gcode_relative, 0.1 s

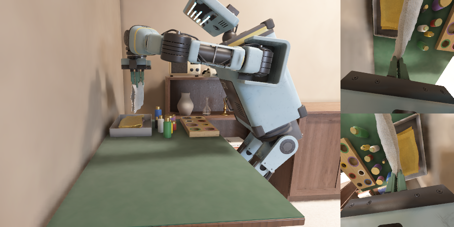R 566 -71 258, 0 0 -100, 100 -1 0, 4. L 568 104 260, 0 0 -100, -100 -1 0, 4. Base. Camera 392 1112 338, 1 -98 -21, -100 -1 0

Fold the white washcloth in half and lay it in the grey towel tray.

T1 G91 G1 X0.0 Y0.0 Z0.0 A0.0 B0.0 C0.0 S0.0
T2 G91 G1 X0.0 Y0.0 Z0.0 A0.0 B0.0 C0.0 S0.0
M100 (base) -0.2 0.4 0.0
